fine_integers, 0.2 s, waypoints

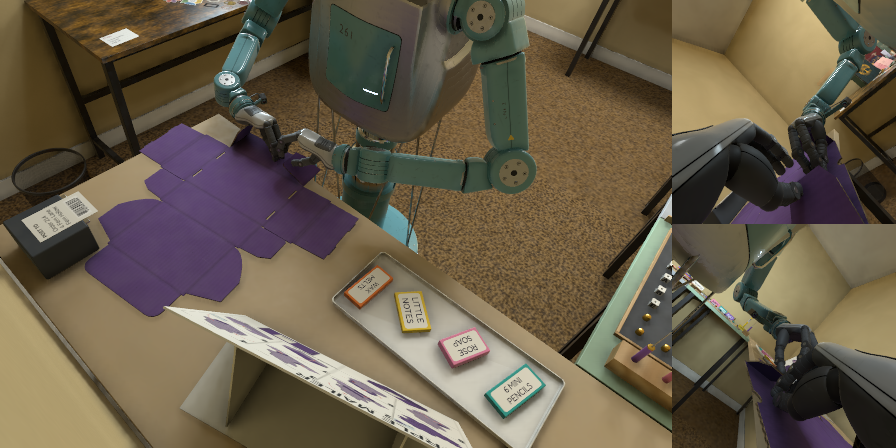R 325 -78 14, 12 66 -75, 14 73 67, 0, tips 15 47 122, 22 55 126, 4 49 125. L 336 -19 53, 20 -63 -75, -24 71 -67, 21, tips 15 -29 124, 21 -65 125, 4 -65 125. Base. Camera 924 574 790, -52 -39 -76, -66 74 8
32480,-7788,1408,2629,28625,10941,0,1494,4739,12206,2158,5459,12579,389,4877,12516,33598,-1922,5331,-4495,28038,-10714,2110,1505,-2909,12423,2077,-6506,12511,403,-6532,12505,0,0,0

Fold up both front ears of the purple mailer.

32445,-7738,1052,2632,28666,10924,0,1576,4707,12190,2104,4863,12402,439,4610,12369,33696,-2596,3703,-4508,28036,-10701,2082,1516,-2902,12416,2074,-6533,12499,405,-6539,12502,4,-22,1
